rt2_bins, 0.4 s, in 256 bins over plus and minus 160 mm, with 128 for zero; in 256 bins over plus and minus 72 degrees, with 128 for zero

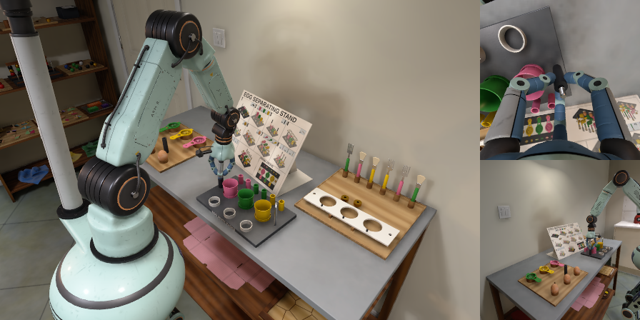R 408 129 900, -5 13 -99, 74 67 5, 15, tips 0 -16 146, 14 7 146, -13 7 146. Base. Camera -199 -613 1596, 58 60 -55, 71 -70 -2

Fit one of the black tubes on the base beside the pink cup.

0 128 128 128 128 128 128 200 128 118 130 137 134 130 119 134 130 128 128 128
